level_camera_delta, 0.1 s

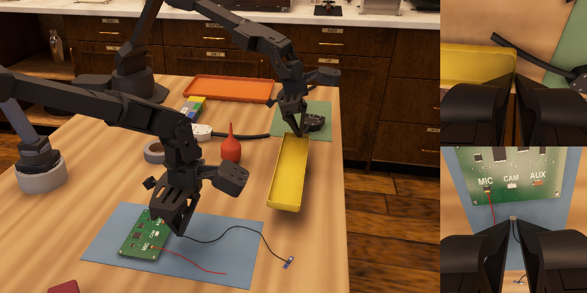R -72 472 522, 1 100 -3, 27 2 96, 8. L 183 451 830, 28 95 -11, 25 4 97, 2. Camera 504, -1 51 86, 100 1 0

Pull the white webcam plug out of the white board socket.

R521469498505509496497 L500500500500500500498
